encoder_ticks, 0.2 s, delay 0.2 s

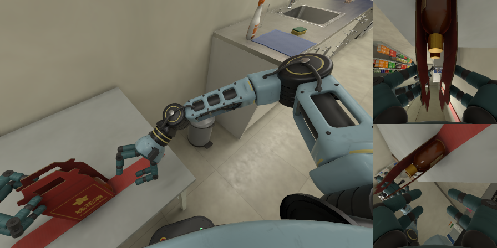R joints 93 27 -114 109 -26 32 -47, 307 108 962, -39 78 -49, -37 -62 -69, 44, tips 19 -30 118, 19 30 120, -19 30 119, -19 -30 120. L joints 98 130 -110 132 -44 62 9, 301 298 1002, 37 -78 -50, 90 43 0, 51, tips 19 35 118, 19 -32 116, -19 -27 111, -19 29 113. Torso joints 698. Base. Camera 124 -19 1391, 59 -16 -79, -25 -97 0
3104,2356,752,3286,1757,2410,1509,44,19,-30,118,19,30,120,-19,30,119,-19,-30,120,3162,3531,792,3551,1552,2749,2145,51,19,35,118,19,-32,116,-19,-27,111,-19,29,113,698,0,0,2048

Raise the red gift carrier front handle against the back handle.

3259,2233,639,3124,1581,2547,1480,36,18,-26,112,19,26,113,-19,25,112,-19,-25,112,3160,3522,773,3548,1547,2733,2133,26,19,22,114,19,-13,108,-19,-12,104,-19,12,105,698,0,0,2048
